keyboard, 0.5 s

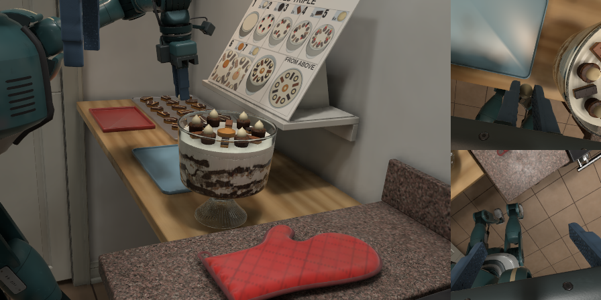R -171 92 582, 0 100 1, 10 1 -99, 110. L -81 248 1018, 12 99 6, 44 1 -90, 17. Camera 487, 2 35 94, 100 -7 0

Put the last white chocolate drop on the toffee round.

L> d71 r23 s87 x3
